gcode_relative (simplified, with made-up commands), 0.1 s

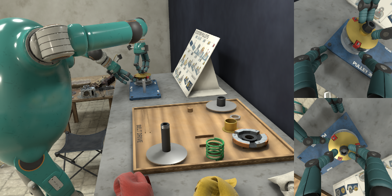R 578 -9 95, 0 0 -100, 96 29 0, 25, tips 0 -21 145, 12 21 147, -12 21 147. L 529 44 40, 64 -27 -72, -14 -96 24, 79, tips 0 49 146, 12 -48 147, -12 -48 147. Base. Camera -317 -1100 441, 60 72 -34, 75 -66 -7

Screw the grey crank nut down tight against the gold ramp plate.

T1 G91 G1 X0.0 Y0.0 Z0.0 A0.0 B0.0 C-0.2 S14.3
T2 G91 G1 X0.0 Y0.0 Z0.0 A0.0 B0.0 C0.0 S77.0
